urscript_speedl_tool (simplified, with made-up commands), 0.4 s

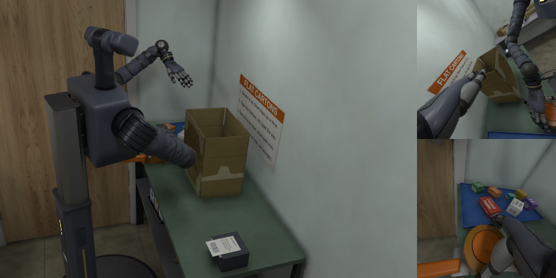R -194 1106 1749, -30 95 5, 27 3 96, 96, tips 15 -25 116, 21 120 116, 4 118 118, -13 118 115, -28 115 94. L -110 783 1860, 14 98 -16, -65 21 73, 29, tips 55 -104 74, 27 -143 97, 5 -153 103, -17 -145 97, -40 -121 88. Base. Camera 1153, 4 50 87, 100 -8 0

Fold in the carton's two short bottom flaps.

right: speedl(in_tool([0.016, -0.004, -0.049, 0.01, 0.02, 0.03]), a=5)
right: rq_move(0)
right: set_thumb([0.000, 0.000, 0.000])
right: set_index([0.000, 0.000, 0.000])
right: set_middle([0.000, 0.000, 0.000])
right: set_ring([0.000, 0.000, 0.000])
right: set_little([0.000, 0.000, 0.000])
left: speedl(in_tool([0.000, 0.000, 0.000, 0.00, 0.00, 0.00]), a=5)
left: rq_move(176)
left: set_thumb([0.000, 0.000, 0.000])
left: set_index([0.000, 0.000, 0.000])
left: set_middle([0.000, 0.000, 0.000])
left: set_ring([0.000, 0.000, 0.000])
left: set_little([0.000, 0.000, 0.000])
set_base([0.000, 0.000, 0.000])
